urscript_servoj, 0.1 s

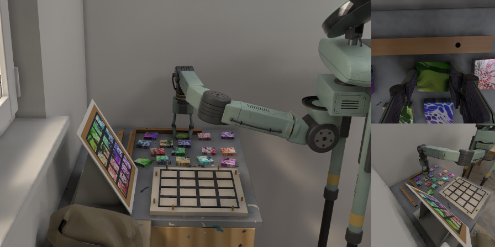R joints -7 103 91 87 77 89 11, 673 -345 22, 0 -1 -100, -100 2 0, 49. Torso joints 543. Base. Camera 707 1609 847, -2 -93 -37, -100 1 3
servoj([-0.1163, 1.7999, 1.5904, 1.5219, 1.3413, 1.5571, 0.1931])
rq_move(151)
set_torso([0.543])
set_base([0.000, 0.000, 0.0000])

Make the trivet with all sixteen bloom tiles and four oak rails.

servoj([-0.1190, 1.8093, 1.5814, 1.5223, 1.3328, 1.5660, 0.1934])
rq_move(170)
set_base([0.000, 0.000, 0.0001])
